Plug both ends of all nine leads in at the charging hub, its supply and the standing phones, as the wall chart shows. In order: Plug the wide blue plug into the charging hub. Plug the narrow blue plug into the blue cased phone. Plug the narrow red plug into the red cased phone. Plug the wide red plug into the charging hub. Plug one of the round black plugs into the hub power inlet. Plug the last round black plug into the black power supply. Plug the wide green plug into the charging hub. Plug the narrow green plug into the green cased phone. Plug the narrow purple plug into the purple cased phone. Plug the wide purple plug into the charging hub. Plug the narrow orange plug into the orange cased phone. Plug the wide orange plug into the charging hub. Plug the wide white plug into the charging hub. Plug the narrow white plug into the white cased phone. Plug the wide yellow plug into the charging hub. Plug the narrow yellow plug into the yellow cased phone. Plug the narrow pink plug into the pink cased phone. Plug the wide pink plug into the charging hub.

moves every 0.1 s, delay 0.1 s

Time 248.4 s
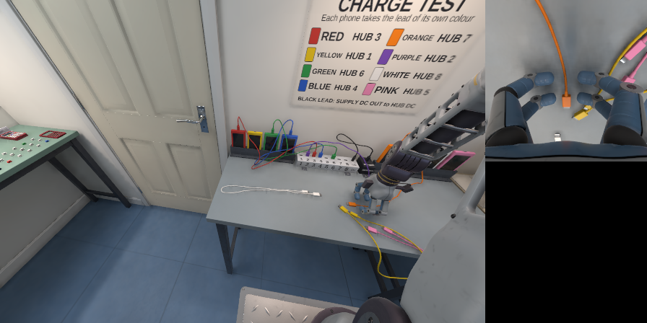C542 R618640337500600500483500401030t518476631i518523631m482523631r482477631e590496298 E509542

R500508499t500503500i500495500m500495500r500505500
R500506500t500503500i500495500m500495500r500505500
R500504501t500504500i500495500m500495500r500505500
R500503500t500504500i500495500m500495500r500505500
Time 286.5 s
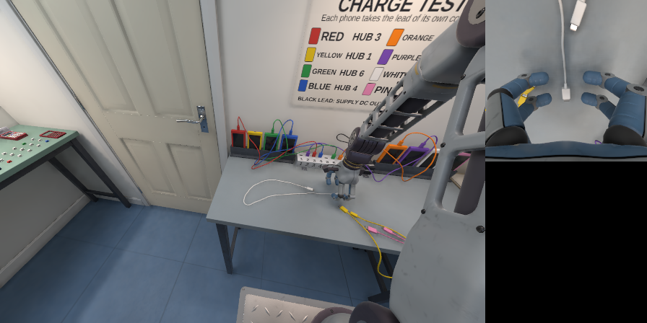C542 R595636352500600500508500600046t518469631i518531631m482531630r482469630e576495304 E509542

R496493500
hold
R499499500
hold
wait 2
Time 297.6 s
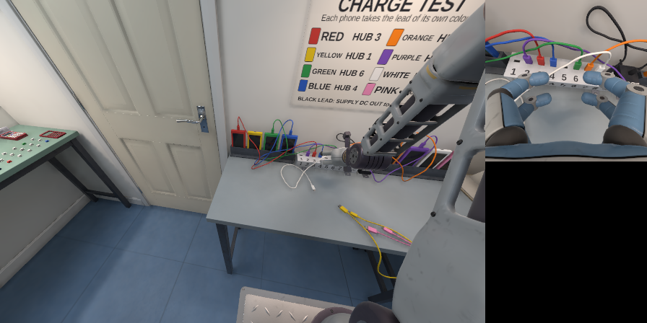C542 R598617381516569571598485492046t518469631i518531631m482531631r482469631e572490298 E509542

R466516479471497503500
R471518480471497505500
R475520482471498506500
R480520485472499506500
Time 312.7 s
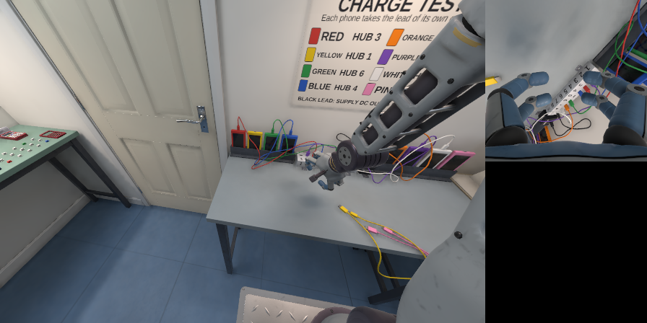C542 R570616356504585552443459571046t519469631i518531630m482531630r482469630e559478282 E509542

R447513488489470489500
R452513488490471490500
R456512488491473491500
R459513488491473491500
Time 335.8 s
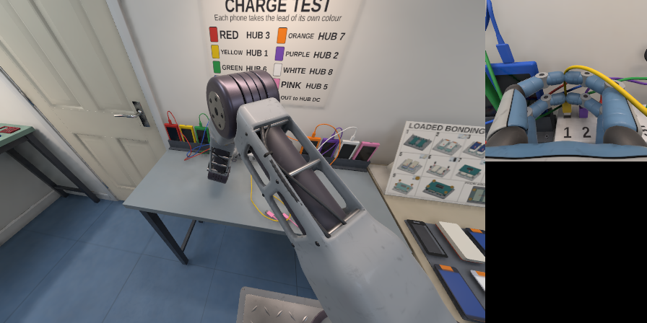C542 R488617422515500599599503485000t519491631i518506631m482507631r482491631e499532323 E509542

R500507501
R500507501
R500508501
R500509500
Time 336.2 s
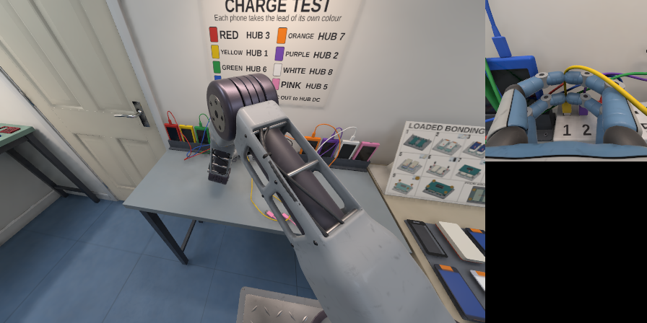C542 R488618422515500599599503485000t519491631i518506631m482507631r482491630e499534323 E509542

R500510500
R500511500i500493496
R500513500i500492496m500494496r500506497
R500514500t500505497i500491495m500493496r500507496
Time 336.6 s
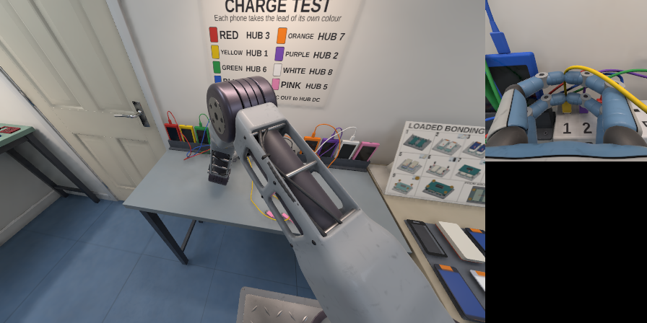C542 R488620422515500599599503485000t519491631i518506631m482507631r482492630e499535324 E509542

R500513501t500506496m500492495
R500501501i500490494m500491495r500508495
Rt500507496i500489494r500509495
Rt500508495i500488493m500489494r500510494
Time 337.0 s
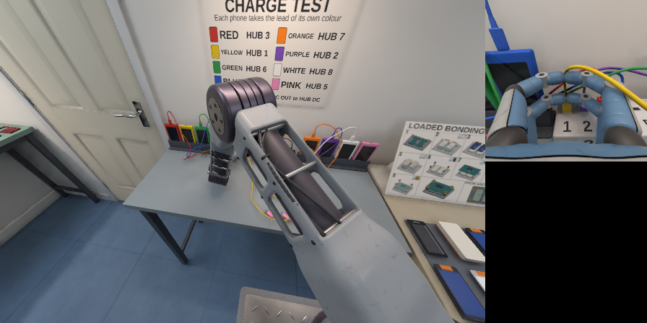C542 R488620422515501599599503485000t519491631i518505631m482507630r482492630e499536324 E509542

Ri500488492m500489493r500511494
Rt500509494i500487491m500488492r500512493
Ri500486491m500487492
Rr500513493
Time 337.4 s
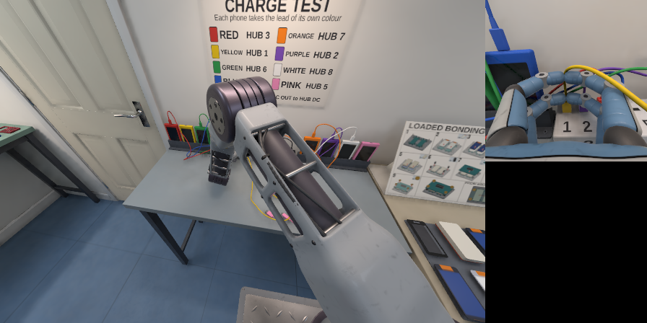C542 R488620422515500599599503485000t519491631i518505631m482507630r482492630e499535324 E509542

R500501500t500504496i500492494m500493495r500507495
Rt500491499i500509498m500508499r500492499
R500500499t500481501i500523500m500521501r500480501
R499500498t500478501i500527501m500524501r500477501
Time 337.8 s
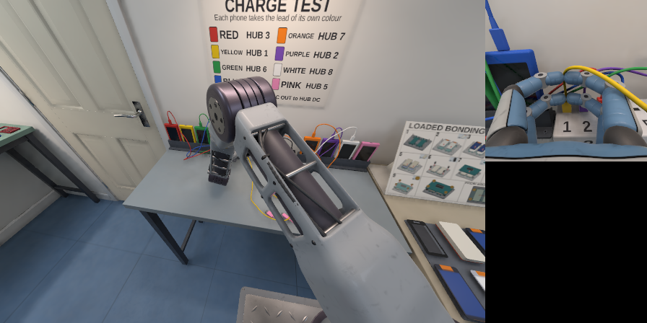C542 R488620422515500599599503485003t519488630i518507629m482509629r482490629e499535324 E509542

R498499494m500524501r500476501
R498499489t500494499i500510500m500518500r500481500
R497498480m500509499r500487499
R496498473m500499500r500499501
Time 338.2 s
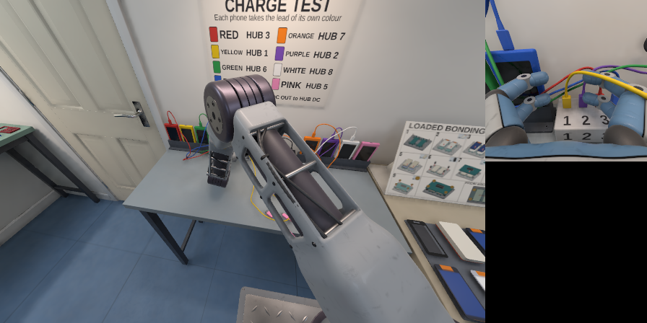C542 R487620418515500599599503485046t519469631i518531631m482535630r482465630e498534323 E509542

R493498465m500495500r500505501
R491498461r500507501
R494494466499501500500
R500488476497504501500
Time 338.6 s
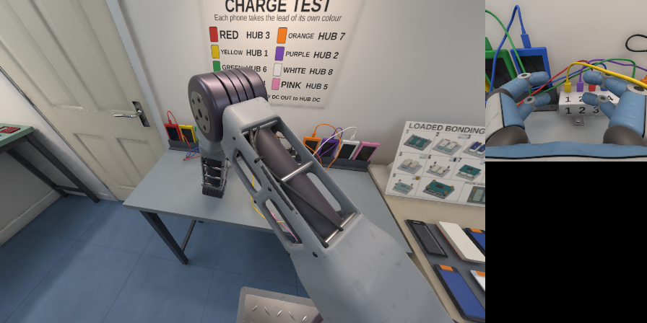C542 R484619404515501599599503485046t519469630i518531631m482532630r482467631e494530317 E509542

R508484488495511505500
R514485495492520510500
R521487498489526514500
R525489498488527518500
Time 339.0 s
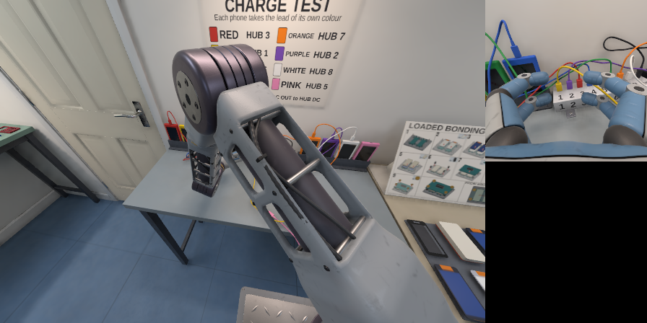C542 R489614399533511594594510466046t519469630i518532631m482531630r482469631e492522311 E509542

R529492496488526520500
R532494493488526522500
R534496489488525523500
R534499486488524524500
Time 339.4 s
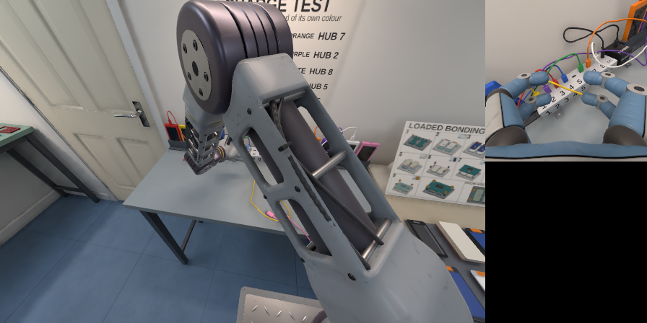C542 R502611396557538573570525433046t519469630i518532631m482531630r482469631e497512307 E509542

R534502480488523524500
R533504476488523524500
R532507472489523525500
R531510469490523525500
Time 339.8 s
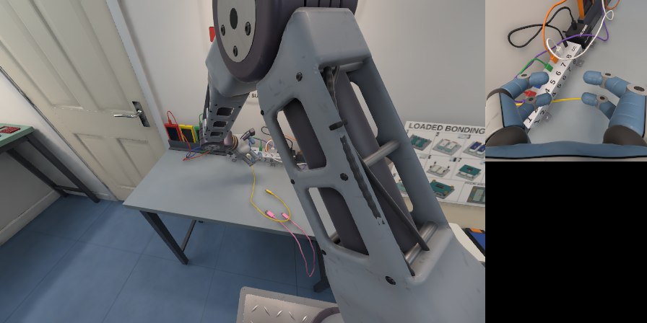C542 R515613387558567546535530411046t519469630i518532631m482531630r482469631e509502304 E509542

R529512465490523525500
R527514463491524524500
R524516462492525524500
R521518461493525524500
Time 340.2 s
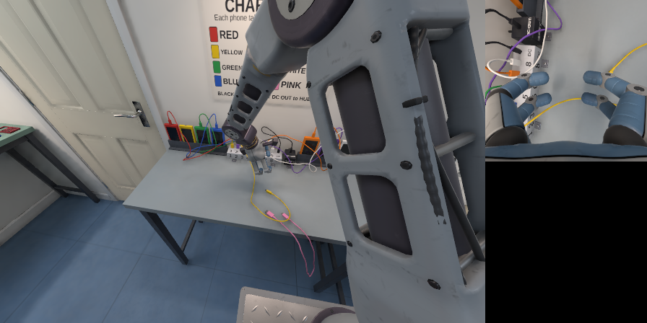C542 R526619372542589520494524403046t519469630i518532631m482531630r482469631e522494302 E509542

R518519462494526523500
R514520465495527522500
R510520472497526519500
R506518479499524516500
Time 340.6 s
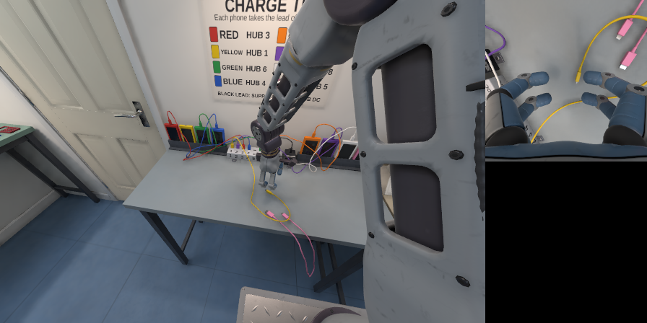C542 R532628355513599502450508414046t519469630i518532631m482531630r482469631e536490300 E509542

R503515487499519512500
R501511493500514509500
R500507497500508505500
R500504499
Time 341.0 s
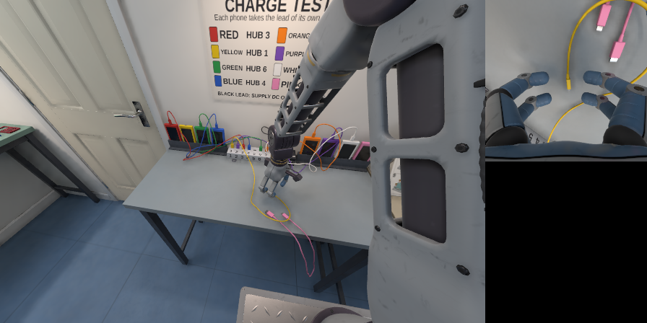C542 R532632352501600500433501426046t519469630i518532631m482531630r482469631e539490302 E509542

R500503499
R500502500
hold
R500501500
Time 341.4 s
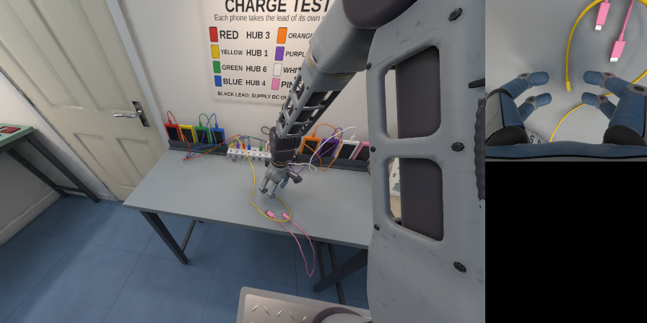C542 R532633351500600500432500427046t519469630i518532631m482531630r482469631e540491302 E509542

hold
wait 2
R501502501498499502500t500501500i500497500m500498500r500503500
R503505502496498504500t500504500i500494500m500494500r500506500
R505508503493496506500t500507500i500490500m500491500r500510500
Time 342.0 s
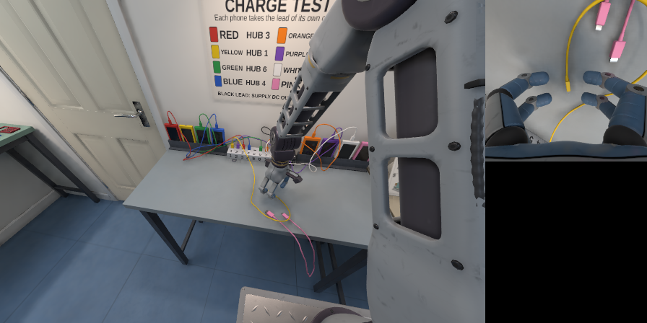C542 R533635352498600497433497426043t519470630i518529631m482530630r482471631e540492304 E509542

R506509503492495507500t500510500i500489500m500489500r500511500
R506510503492495507500t500511500i500488500m500488500r500512500
R506508502493496506500i500490500m500489500r500507500
R504506502494497505500t500506500i500495500m500495500r500505500
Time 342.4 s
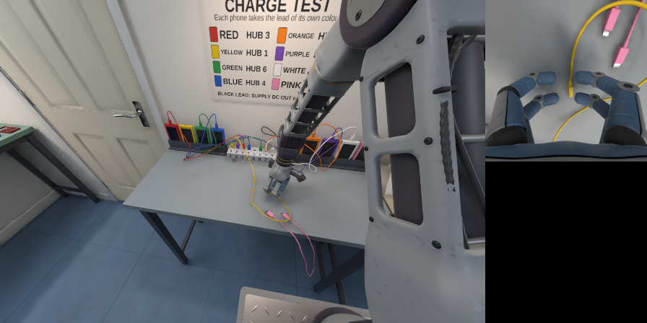C542 R534638352490599488438484423021t519481631i518518631m482519630r482482631e544496309 E509542

R502504501t500502500r500501499
R501505500t500498499i500493497m500494498r500508497
R500506499499500501500t500498500i500498500m500499500r500502500
R499505498t500502500m500498500
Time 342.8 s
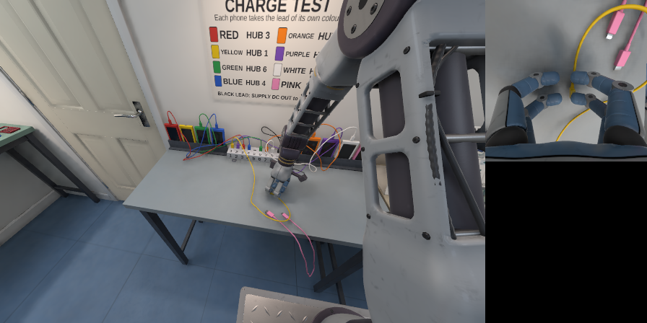C542 R535640352487598483440478423012t519483630i518511630m482512630r482488629e546499313 E509542

R497502497500500500500t500503499i500497499m500497499r500502499
R496501496t500509496i500489494m500488494r500511494
R496502495t500512493i500482488m500482489r500519488
R496502495t500501502i500504502m500504502r500497502
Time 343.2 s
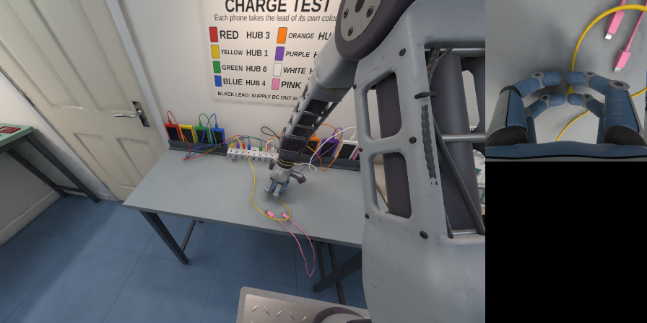C542 R534641351487598483440478423001t519489628i518506627m482507627r482493627e545499313 E509542

R496502495m500507504
R496503495
R496503495m500506504
R496504495m500506505
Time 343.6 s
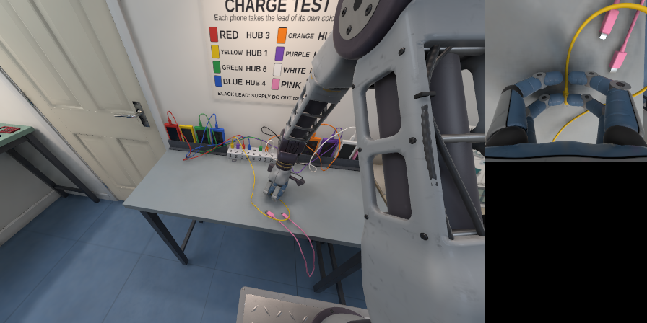C542 R533641349486598483440478423008t519488631i518512630m482509627r482488630e544499313 E509542

R497505495m500506505
Rm500504503
R499502498501500499500m500501501
R500502500504500497500m500499500
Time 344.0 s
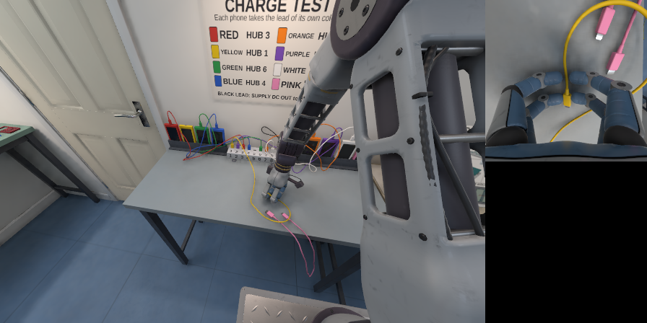C542 R532642348487598483440478423009t519488631i518513631m482515632r482487630e543499313 E509542

R500503500506500495500t500499500m500498499
R500504500508500493500m500497499
R500504500509500493500t499498501m500497498r500499501
R500504500508500494500
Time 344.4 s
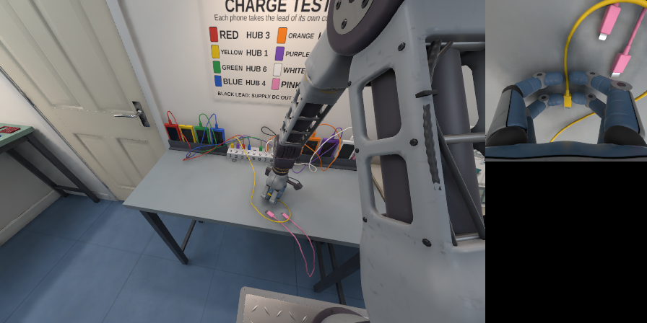C542 R532643348495600494439492421008t519488629i518513631m482515631r482488629e540497310 E509542

R500504500507500495500t499498502r500498502
Rt500497502m500497499
hold
R500504501500500499500r500499502
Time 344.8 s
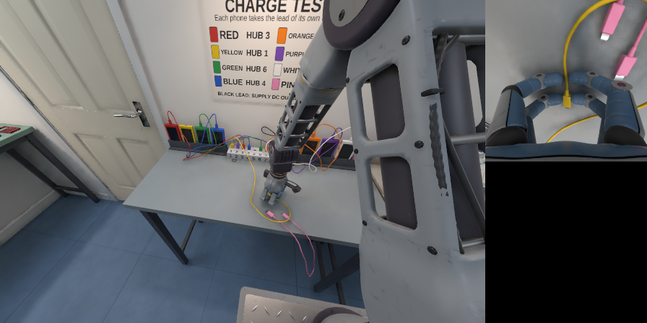C542 R532643348499600500439499421008t518488630i518512630m482514630r482487630e538496309 E509542

Rm500497500
Rt500498502
Ri500501501m500497500
Rt500502501i500497501m500500501r500499501
Rt500504501i500496501
hold
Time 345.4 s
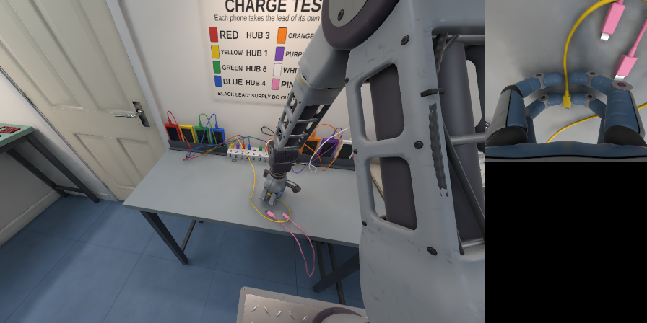C542 R532643348500600500439500421009t518487630i518512630m482514630r482487630e538496308 E509542

Rt500504500i500495500
Rt500503500i500495500
Rt500503500
Rt500503500i500495500
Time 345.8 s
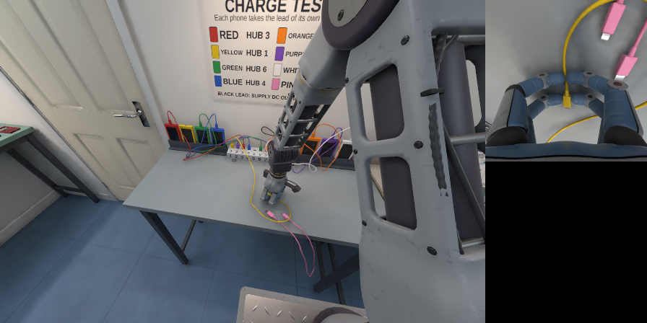C542 R532643348500600500439500421000t518492630i518508630m482514630r482487630e538496308 E509542

Rt500504500i500499500
Rt500502498i500495497m500495498r500505498
Rt500507495i500487492m500487493r500513493
Rt500512491i500480486m500479487r500520487
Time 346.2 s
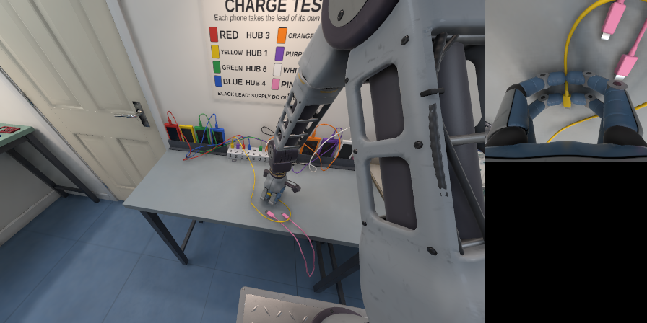C542 R532643348500600500439500421000t518492630i518508630m482513630r482488630e538496308 E509542

Rt500513491i500479485m500479487r500520487
hold
Ri500481487
hold
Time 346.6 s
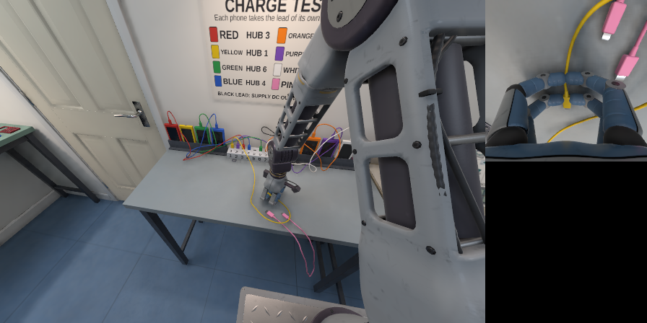C542 R532644348500600500439500421000t518493629i518506629m482511629r482489629e538496309 E509542

hold
Ri500480487
hold
Rr500520488
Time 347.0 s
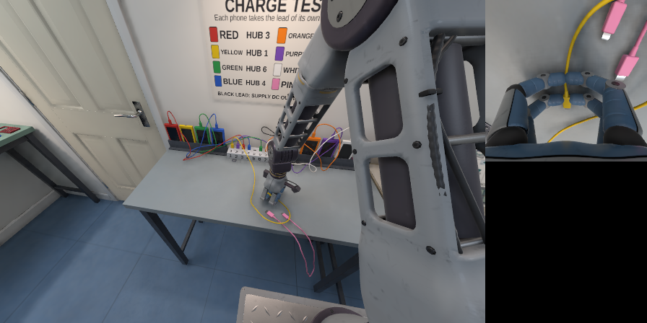C542 R532644348500600500439500421000t518493629i518506629m482511629r482489629e538496309 E509542

hold
R500501500
R496493503502497500500
R491483507504493499500
R485475514505484496500i500480486
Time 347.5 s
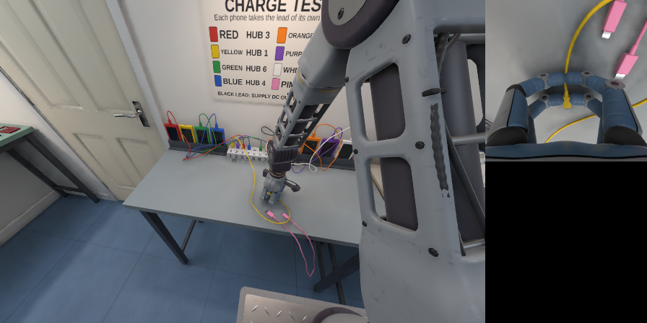C542 R531642349500600501441501419000t518493629i518505629m482511629r482489629e538495308 E509542

R480475520505474493500t500513491m500480488
R473475526506469490500
R467475529506468488500
R461474533508469487500i500480485r500521487
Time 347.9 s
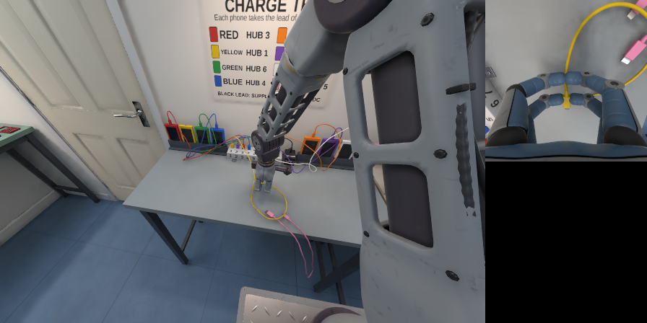C542 R522632358509599511473513404000t518493630i518505630m482511629r482489629e532491302 E509542

R458475535509470487500
R455475536510472488500t501514490
R453476537510474488500
R452476537511476488500
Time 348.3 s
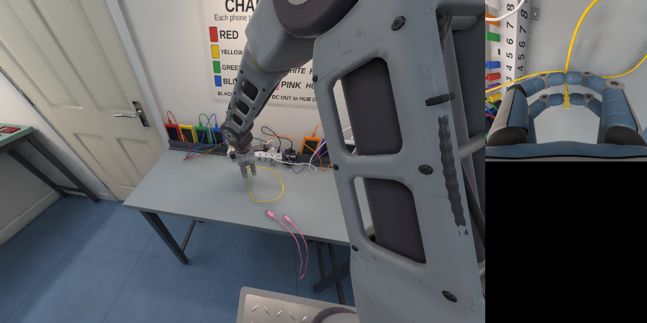C542 R505621373518594528517525405000t518493630i518505630m482511629r482489629e522492299 E509542

R452477536512478487500m500479487
R452477536512480488500
R452477536513481488500
R452478536513482488500
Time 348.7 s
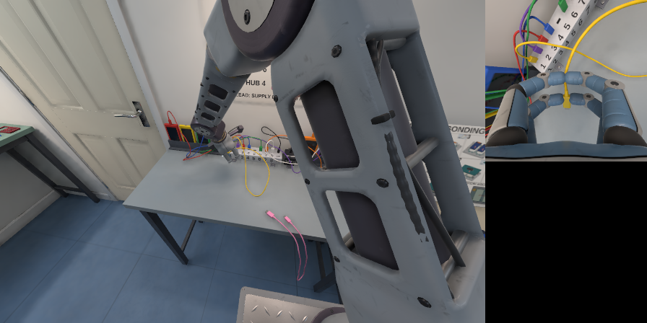C542 R486612388522585548549533419000t519493630i518506630m482511629r482489629e512496298 E509542

R451478535514483488500
R452479536515484488500
R451479535516484488500
R451480535517485487500
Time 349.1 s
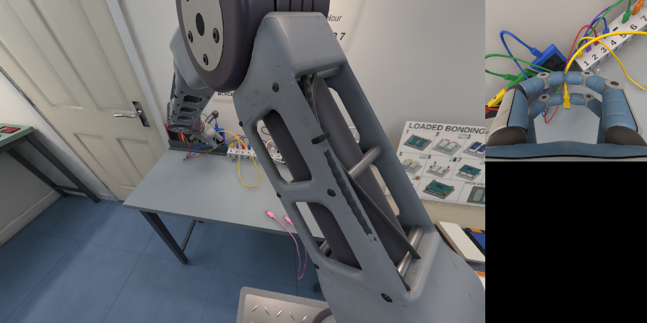C542 R466602403522570568572535441000t519493630i518506630m482511629r482489629e502503300 E509542

R451480535518486486500
R451482536520486485500
R452483536522486484500
R455486534524486482500
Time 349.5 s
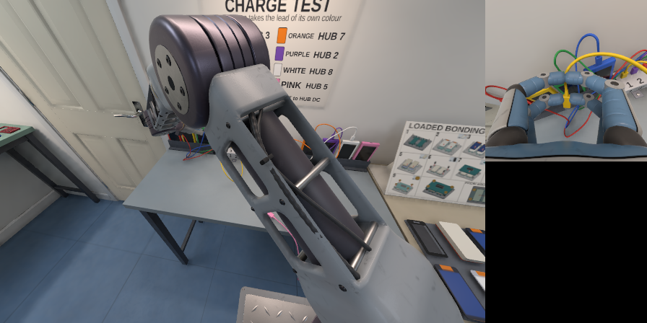C542 R446594418518546587589531465000t519493630i518506630m482511629r482489629e491515303 E509542

R459490532525487481500i500479484
R468496525523489481500
R479501519520491482500
R490503512515493485500
